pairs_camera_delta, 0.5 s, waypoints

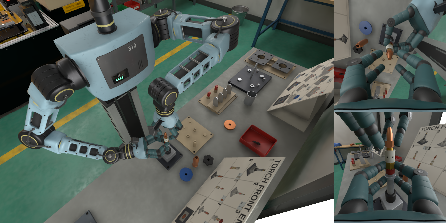R -6 132 710, 97 -21 8, 21 77 -60, 10, tips 19 -13 131, 19 13 130, -19 14 131, -19 -13 131. L 1 78 668, 6 60 79, -87 -36 34, 29, tips 19 22 131, 19 -23 131, -19 -20 130, -19 20 131. Base. Camera 782, -6 -60 -79

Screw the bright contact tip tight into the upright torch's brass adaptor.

R: position x=-2 y=+0 z=+0 rotation rx=-0.3 ry=-0.3 rz=+0.2 grip=-10 thumb thumb_x=+0 thumb_y=+23 thumb_z=-11 index index_x=-1 index_y=-38 index_z=-27 middle middle_x=-1 middle_y=-40 middle_z=-30 ring ring_x=+0 ring_y=+42 ring_z=-37 | L: position x=-24 y=+4 z=-1 rotation rx=-4.6 ry=-47.9 rz=-63.0 grip=-1 thumb thumb_x=+0 thumb_y=+1 thumb_z=+0 index index_x=+0 index_y=+1 index_z=+0 middle middle_x=+0 middle_y=-1 middle_z=+0 ring ring_x=+0 ring_y=+1 ring_z=+0 | base forward=+0 left=+0 turn_left=+0.0
